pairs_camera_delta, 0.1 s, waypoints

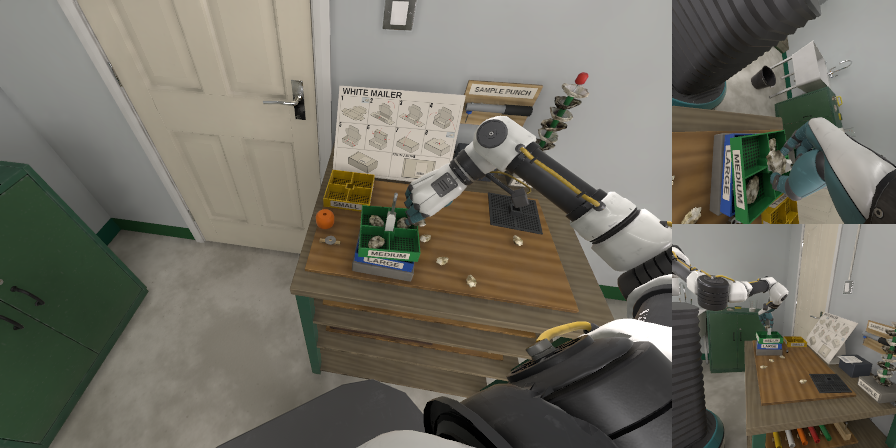R 179 -15 679, -21 35 91, -80 47 -37, 17, tips 14 23 124, 15 66 125, 6 45 62, -10 42 56, -22 42 51. Base. Head -24 49. Camera 695, 0 -65 -76

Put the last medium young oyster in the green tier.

position x=-18 y=+33 z=+25 rotation rx=-0.4 ry=-1.9 rz=-1.4 grip=-15 thumb thumb_x=+2 thumb_y=+9 thumb_z=-2 index index_x=+1 index_y=-8 index_z=-2 middle middle_x=+0 middle_y=+0 middle_z=+0 ring ring_x=+0 ring_y=+1 ring_z=-1 little little_x=+0 little_y=+0 little_z=+0 | base forward=+0 left=+0 turn_left=+0.0 | head pan=+0.4 tilt=-0.2
